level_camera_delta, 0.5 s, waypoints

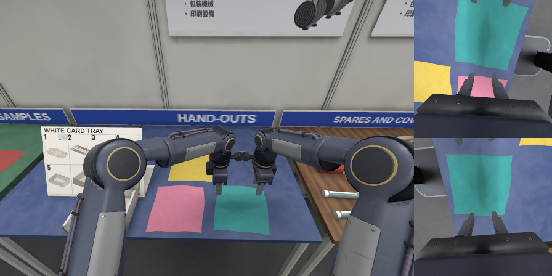R 188 583 465, 0 100 0, 0 0 100, 40. L 42 583 465, 0 100 -1, 0 -1 -100, 41. Base. Camera 1511, 0 61 79, 100 0 0

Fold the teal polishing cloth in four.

R499500500500500500500 L500500499500500500500 B503486500
